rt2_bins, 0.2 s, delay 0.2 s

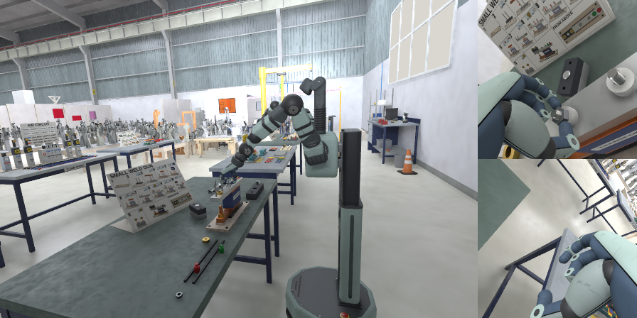R 509 -408 314, 0 0 -100, 98 -20 0, 26, tips 13 13 91, 13 66 91, 5 37 62, -8 34 55. L 481 353 163, 1 0 -100, -97 -24 -1, 9, tips 14 -23 91, 16 -54 92, 5 -36 61, -9 -34 54. Base. Camera 51 1452 518, 31 -93 -19, -95 -31 -6

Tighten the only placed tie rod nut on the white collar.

0 128 128 128 128 128 128 173 128 128 128 128 128 128 128 128 128 128 128 128 128 128 128 128 128 128 255 128 127 128 128 128 128 128 128 127 128 128 127 128 128 128
